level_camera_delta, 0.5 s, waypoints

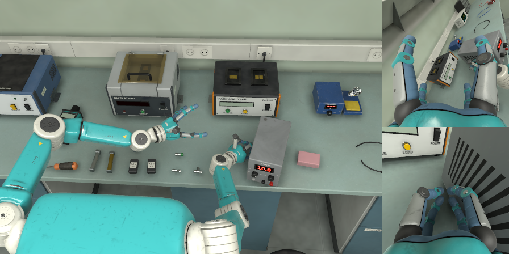R 187 1345 1013, 63 35 69, 50 50 -71, 18, tips 0 -13 123, 14 0 123, 0 18 125, -13 0 123. L -35 1050 911, 87 11 47, 48 0 -88, 126, tips 0 73 123, 73 0 123, 0 -73 123, -73 0 123. Camera 1396, -3 76 64, 100 5 0

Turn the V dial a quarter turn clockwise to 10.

R494500502499500500498t500499500i500500500m500497499r500500500 L500500500500500499500t500500500r500500499
